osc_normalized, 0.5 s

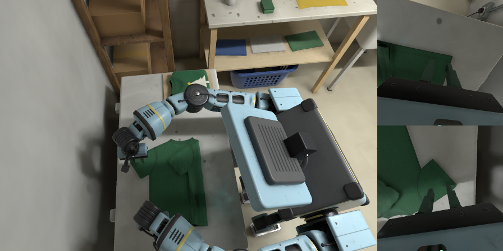R 679 -204 899, -2 0 -100, 99 -12 -2, 31. L 640 71 896, 0 0 -100, 99 -13 0, 28. Base. Camera 524 234 1940, -8 -47 -88, -98 21 -3

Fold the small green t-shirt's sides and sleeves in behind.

[0.095, 0.003, -0.128, 0.000, 0.000, 0.000, 0.44, 0.064, 0.007, -0.103, 0.000, 0.000, 0.000, 0.48, 0.000, 0.000, 0.000]
